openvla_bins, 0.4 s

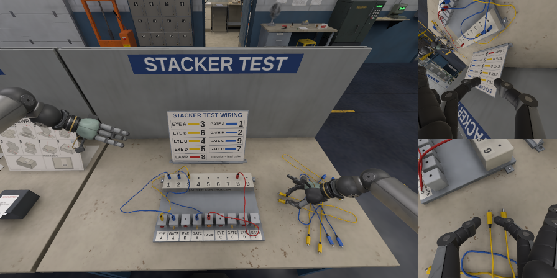R 373 270 751, -58 42 70, 35 -64 68, 23, tips 0 -21 145, 23 103 129, 0 20 147, -23 102 129. L -364 -5 674, 72 31 62, -62 -9 78, 23, tips 0 21 145, 23 -102 129, 0 -19 147, -23 -99 133. Base. Head 0 45. Camera 790, 0 -70 -71

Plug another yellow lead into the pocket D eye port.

126 147 151 128 129 129 46 128 128 128 128 128 128 128 128 128 128 128 128 128 128 128 128 128 128 46 128 128 128 128 128 128 128 128 128 128 128 128 128 128 128 128 128
